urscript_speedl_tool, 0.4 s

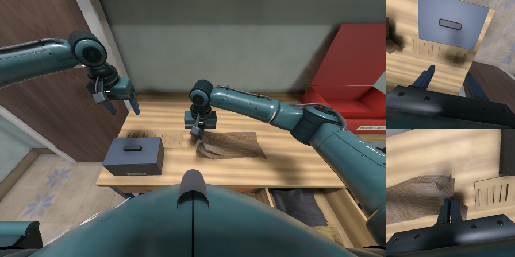R 25 443 346, 0 100 1, -100 0 -1, 4. L -239 321 363, 0 99 10, -100 0 0, 73. Base. Head 0 49. Camera 1296, 0 75 66, 100 0 0

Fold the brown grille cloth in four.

speedl(in_tool([-0.001, -0.007, -0.019, 0.00, 0.00, 0.00]), a=5) # right
rq_move(240) # right
speedl(in_tool([0.000, 0.000, 0.000, 0.00, 0.00, 0.00]), a=5) # left
rq_move(85) # left
set_base([0.000, 0.000, 0.000])
set_head([0.00, 0.00])
